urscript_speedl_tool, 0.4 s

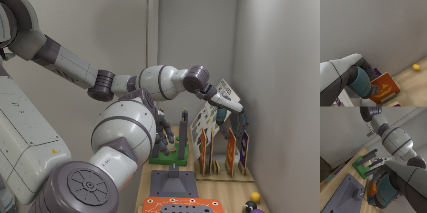R 29 429 1030, 45 88 14, 8 -20 98, 40, tips 21 28 153, 30 88 155, 5 88 155. L 284 431 1155, 14 99 -1, -99 14 4, 18, tips 22 -39 153, 30 -77 154, 6 -77 155. Base. Camera 1414, 1 27 96, 100 -2 0

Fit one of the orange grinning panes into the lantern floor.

speedl(in_tool([0.000, 0.000, 0.000, 0.00, 0.00, 0.00]), a=5) # right
rq_move(170) # right
set_thumb([0.000, 0.000, 0.000]) # right
set_index([0.000, 0.000, 0.000]) # right
set_middle([0.000, 0.000, 0.000]) # right
speedl(in_tool([0.001, 0.000, -0.003, 0.00, 0.00, 0.00]), a=5) # left
rq_move(243) # left
set_thumb([0.000, -0.012, -0.001]) # left
set_index([0.000, 0.017, 0.000]) # left
set_middle([0.000, 0.017, 0.001]) # left
set_base([0.000, 0.000, 0.000])
